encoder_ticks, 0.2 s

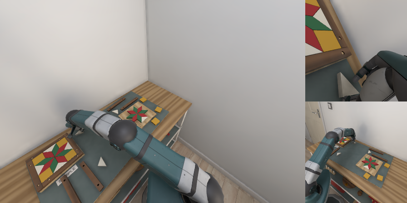R joints -67 58 56 29 -12, 351 703 42, 13 -3 -99, 23 97 0, 20, tips 15 22 124, 16 71 125, 6 43 74. Torso joints 546. Base. Camera 21 178 680, 71 4 -71, 6 -100 0
1286,2705,2682,2378,1907,20,15,22,124,16,71,125,6,43,74,546,0,0,2048

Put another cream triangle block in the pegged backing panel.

1287,2709,2680,2378,1934,29,15,16,124,16,77,125,6,44,74,545,0,0,2048
